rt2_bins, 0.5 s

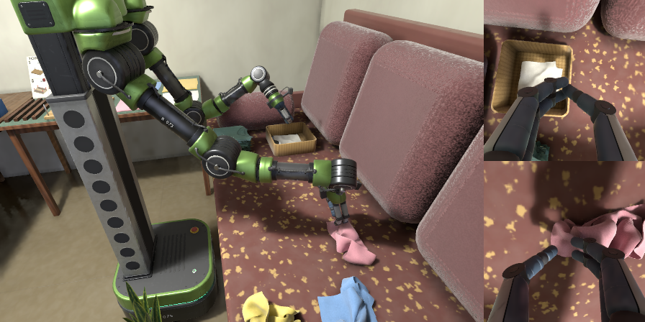R 699 -379 750, 18 -5 -98, 4 -100 6, 20, tips 0 -19 145, 12 18 147, -12 18 147. L 670 123 881, 52 0 -85, 1 -100 0, 0, tips 0 6 144, 12 -3 146, -12 -2 146. Base. Camera 322 -1043 1454, 9 83 -55, 99 -14 -5

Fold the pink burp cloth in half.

0 130 131 131 139 141 67 215 128 128 128 128 128 128 128 128 128 128 128 128 128 128 128 255 128 128 128 128 128 128 128 128 128 128 128 128
